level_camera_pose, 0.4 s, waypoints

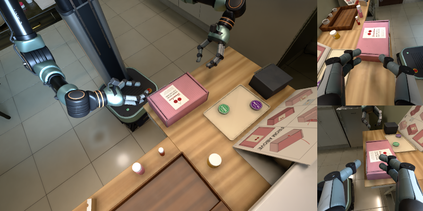R -133 555 388, 76 44 48, 53 0 -85, 43, tips 0 -31 145, 12 29 147, -12 29 147. L 134 570 523, -52 61 -60, -64 19 74, 41, tips 0 29 146, 12 -29 147, -12 -29 147. Base. Camera 731, -10 87 49, 99 11 0
R467639347576544548553500415043t500500500i500500500m500500500 L533642381448561440436519574041t500500500i500500500m500500500 B500500500

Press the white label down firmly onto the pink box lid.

R480643347576544548553500415029t500507500i500492500m500492500 L519653370448561440436519574032t500496499i500505499m500504499
